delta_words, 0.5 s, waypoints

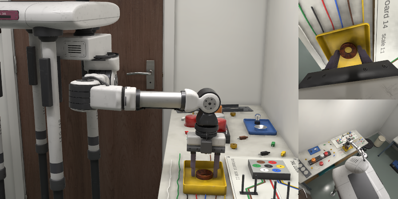R 165 510 1155, -2 100 0, 100 2 -9, 55. Base. Camera 1389, 0 24 97, 100 0 0

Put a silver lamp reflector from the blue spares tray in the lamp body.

R right 17 up 47 away 25 ccw 12 open 8
